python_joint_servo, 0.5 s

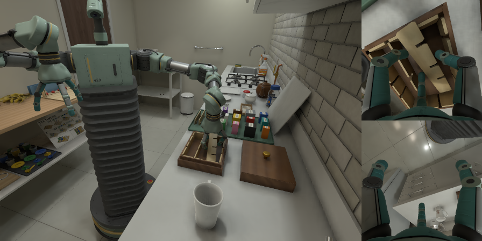R joints 103 32 -80 110 -119 127 125, 436 -122 283, 0 0 -100, 0 100 0, 142, tips 0 -82 147, 71 41 147, -71 41 147. L joints 76 60 -85 83 -136 114 48, 471 462 50, -18 11 -98, 47 88 1, 64, tips 0 40 146, 35 -20 147, -34 -20 147. Torso joints 462. Base. Camera 1149 115 533, -86 25 -44, 27 96 1
right.servo_j([1.797, 0.557, -1.394, 1.913, -2.079, 2.225, 2.182])
right.gripper.move(0.142)
right.move_thumb(0.000, -0.082, 0.147)
right.move_index(0.071, 0.041, 0.147)
right.move_middle(-0.071, 0.041, 0.147)
left.servo_j([1.322, 1.043, -1.485, 1.446, -2.368, 1.998, 0.830])
left.gripper.move(0.064)
left.move_thumb(0.000, 0.040, 0.146)
left.move_index(0.035, -0.020, 0.147)
left.move_middle(-0.034, -0.020, 0.147)
torso.move(0.462)
base.move(0.000, 0.000, 0.000)

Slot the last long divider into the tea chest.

right.servo_j([1.797, 0.558, -1.395, 1.913, -2.079, 2.224, 2.181])
left.servo_j([1.315, 1.042, -1.484, 1.451, -2.373, 1.991, 0.839])
left.gripper.move(0.059)
left.move_thumb(0.000, 0.036, 0.146)
left.move_index(0.031, -0.018, 0.147)
left.move_middle(-0.030, -0.017, 0.147)
